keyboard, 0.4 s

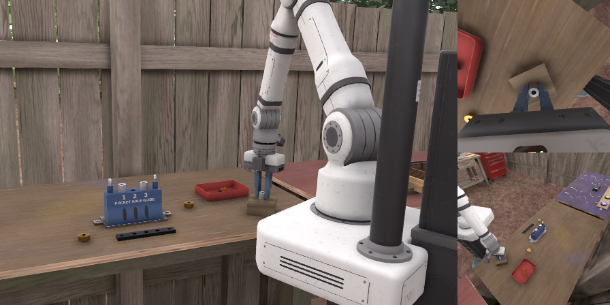R 112 410 1324, 0 100 -1, 86 0 -52, 19. Base. Camera 469, 1 21 98, 100 -3 0

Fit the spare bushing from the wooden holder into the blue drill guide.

> r14 x10
